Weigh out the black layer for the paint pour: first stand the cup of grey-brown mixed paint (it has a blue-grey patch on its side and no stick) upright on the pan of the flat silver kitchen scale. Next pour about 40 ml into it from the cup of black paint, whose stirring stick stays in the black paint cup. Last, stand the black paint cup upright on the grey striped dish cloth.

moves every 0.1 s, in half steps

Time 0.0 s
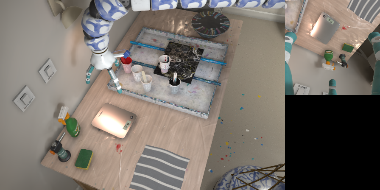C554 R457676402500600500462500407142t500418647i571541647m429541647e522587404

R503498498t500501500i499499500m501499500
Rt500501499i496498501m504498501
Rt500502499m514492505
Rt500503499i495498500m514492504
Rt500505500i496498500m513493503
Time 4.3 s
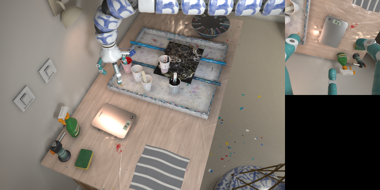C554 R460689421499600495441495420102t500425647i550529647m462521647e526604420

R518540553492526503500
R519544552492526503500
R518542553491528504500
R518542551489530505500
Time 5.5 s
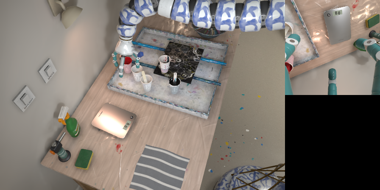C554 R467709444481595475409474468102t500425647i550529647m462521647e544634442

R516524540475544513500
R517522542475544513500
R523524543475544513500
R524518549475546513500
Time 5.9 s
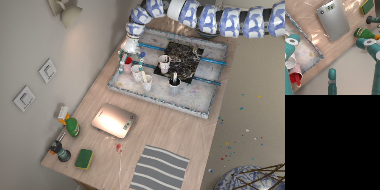C554 R469713451468590469406465495102t500425647i550529647m462521647e553645448

R527516549473546514500
R534518549472544512500
R536512551473544514500
R538510554473544514500
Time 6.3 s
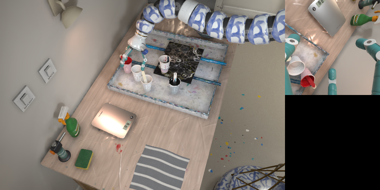C554 R473715460454582466411460523102t500425647i550529647m462521647e564655453

R542510553473544514500
R545506557473544514500
R548502559475544513500
R551502559476544514500
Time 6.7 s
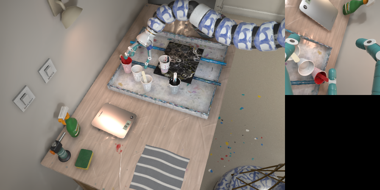C554 R479716469441574467423460550102t500425647i550529647m462521647e576666455

R553498558476542514500
R556498556476542514500e581564507
R558496555476540514500e583562508
R560494551476538514500e581560504
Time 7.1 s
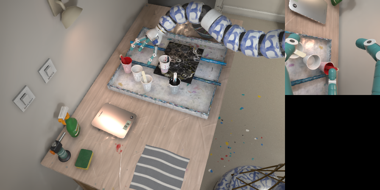C554 R487716479429565473440464571102t500425647i550529647m462521647e589675456

R563492549477536516500e578554497
R566492542477536516500e574550487
R565496537477534516500e569548481
R563492534479532515500e566542479
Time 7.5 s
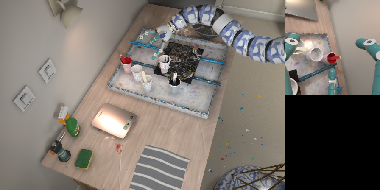C554 R497714488419556481459470586102t500425647i550529647m462521647e602683455

R563488531479530515500e564538480
R561486528480528514500e561534482
R562486525480526514500e561534482
R560486519482524513500e559532480
